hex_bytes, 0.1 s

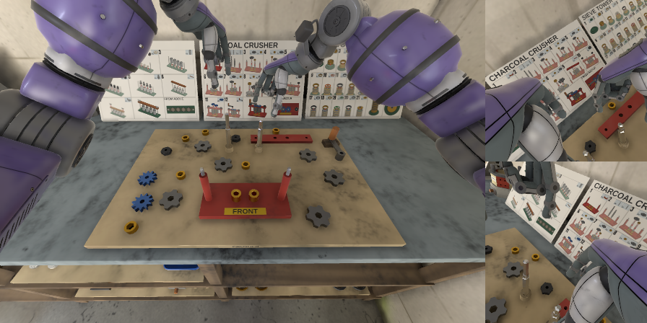R 60 221 441, -29 94 -17, -47 1 88, 52, tips 15 1 124, 16 91 125, 6 44 74, -10 40 66. L -49 145 437, 18 98 -6, -28 -1 -96, 49, tips 15 -1 124, 15 -87 125, 6 -43 74, -10 -40 66. Base. Head 0 45. Camera 407, 0 71 71, 100 0 0

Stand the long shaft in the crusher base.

8008008008008008009ED80083B7FD8007C57FD8008008008008008007D97EC8AA7CE88C8C7A4F8007CC7FD8008317FF800800800800800800800800800800800
